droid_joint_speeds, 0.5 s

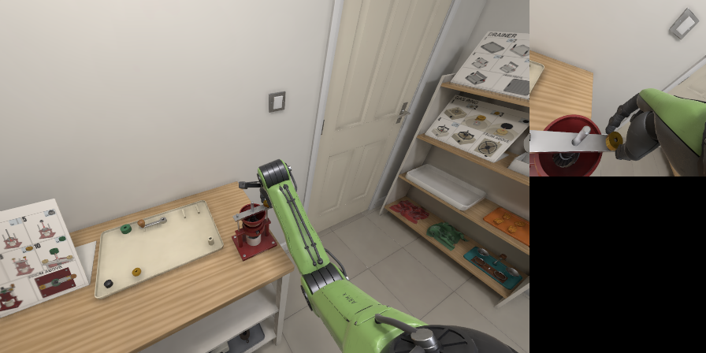R joints 33 16 95 -94 22, 612 -300 1051, -1 0 -100, 89 -45 0, 2, tips 1 34 124, 29 57 126, 7 45 69, -10 42 61. Torso joints 812. Base. Camera 127 -40 1581, 71 -36 -61, -46 -89 0

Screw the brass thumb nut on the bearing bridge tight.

[0.00, 0.00, 0.00, 0.00, 0.00, 1.00, 0.014, -0.004, -0.002, -0.006, 0.002, -0.002, 0.000, 0.000, 0.000, 0.000, 0.000, 0.000, 0.000, 0.000, 0.000, 0.000]
